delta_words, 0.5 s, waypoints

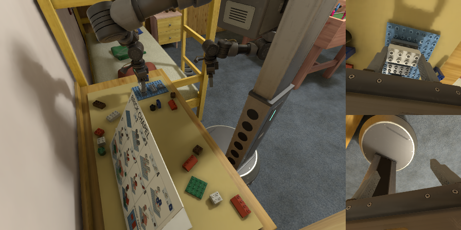R 234 644 930, 18 98 0, 14 -3 99, 110. L -181 599 807, 0 100 0, -43 0 90, 62. Base. Camera 665, -1 72 69, 100 1 0

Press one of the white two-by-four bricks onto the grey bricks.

R right 0 L down 5 close 10 B500500500
